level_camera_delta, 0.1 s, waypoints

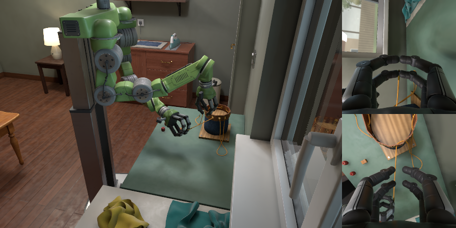R 184 629 1151, 12 99 12, 77 -2 -64, 14, tips 19 -15 146, 18 15 147, -18 15 147, -18 -15 146. L 77 688 1053, 67 25 -70, -26 96 9, 0, tips 18 7 130, 18 -6 130, -18 -7 131, -18 8 130. Base. Camera 1638, 0 49 87, 100 0 0

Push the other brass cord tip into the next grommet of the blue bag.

R477507486505502498499t500500500i500499500m500500500r500499500 L481498481501498499500t500500499i500501499m500502498r500497498 B500500500
